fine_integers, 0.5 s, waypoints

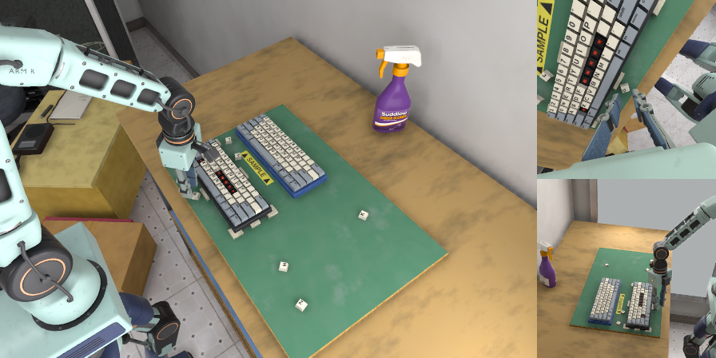R 354 121 1028, -9 11 -99, -72 -69 -1, 26. Base. Camera 243 -511 1754, 30 56 -77, 83 -55 -8
35433,12070,102755,-28244,12086,1876,2600,0,0,0

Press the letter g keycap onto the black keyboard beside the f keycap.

35428,12048,101020,-28269,12149,1917,2600,-10,1,0
